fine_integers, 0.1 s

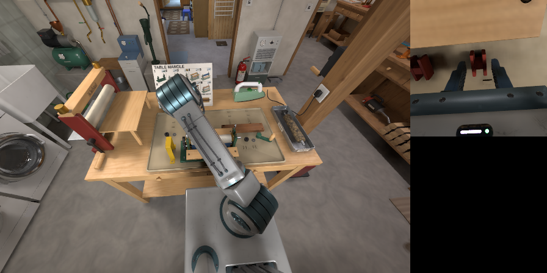R 574 168 40, 0 0 -100, 0 100 0, 42. Base. Camera -3 145 741, 59 -4 -81, -7 -100 0
57358,16798,3975,13,-31413,-78,4215,0,0,0

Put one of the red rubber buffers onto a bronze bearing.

57361,16813,2761,24,-31445,-93,4215,-1,13,0
